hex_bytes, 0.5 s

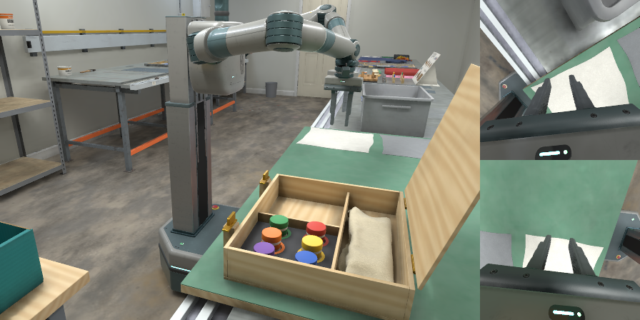R 374 329 1312, 0 100 0, -93 0 38, 41. L 454 343 1627, 0 100 0, 72 1 -70, 43. Base. Camera 447, 0 35 94, 100 -1 0

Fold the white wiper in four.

6968D5AB87F4809820AD57A68EBA547F97F748CB03800800800
